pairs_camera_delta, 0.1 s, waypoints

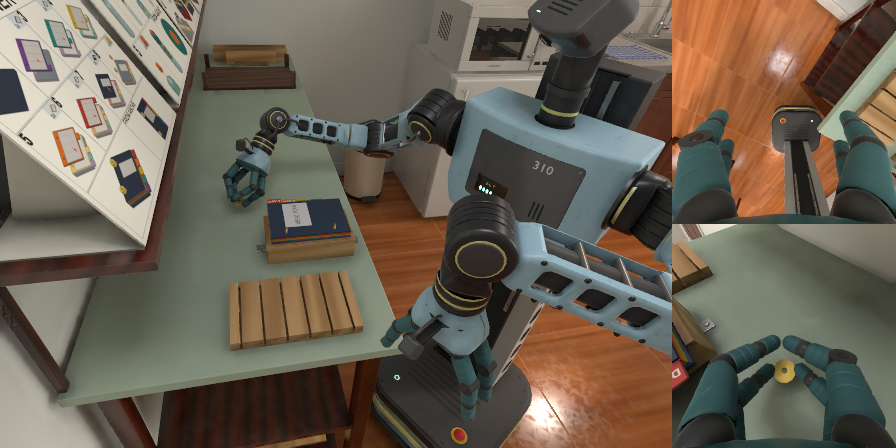R -252 -67 1021, -42 90 -12, -86 -35 36, 1, tips 19 -11 128, 19 6 127, -19 18 131, -19 -18 130. L 129 185 530, -5 78 62, -67 -49 56, 112, tips 19 66 131, 19 -66 131, -19 -66 131, -19 66 131. Base. Camera 1449, 6 -78 -62

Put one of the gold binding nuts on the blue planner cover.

R: position x=+42 y=-29 z=-22 rotation rx=-0.1 ry=+0.2 rz=+0.2 grip=-1 thumb thumb_x=+0 thumb_y=+1 thumb_z=+0 index index_x=+0 index_y=+0 index_z=+0 middle middle_x=+0 middle_y=-13 middle_z=-5 ring ring_x=+0 ring_y=+12 ring_z=-4 | L: position x=+0 y=+0 z=+0 rotation rx=+0.0 ry=-0.1 rz=+0.1 | base forward=+0 left=+0 turn_left=+0.0
